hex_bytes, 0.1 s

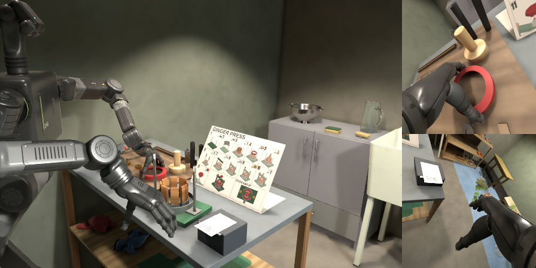R -126 444 703, 0 100 0, 100 0 -4, 96, tips 15 -12 123, 21 106 124, 4 106 125, -13 107 122, -28 104 102. L -222 607 1421, 0 100 0, -55 -1 -84, 96, tips 17 23 117, 21 -116 118, 4 -114 121, -12 -110 120, -28 -107 101. Base. Camera 1434, 0 28 96, 100 -1 0

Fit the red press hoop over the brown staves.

8008008008008008000008008008008008008008008008008008008008008008008198016F1800800800000800800800800800800800800800800800800800800800800800800
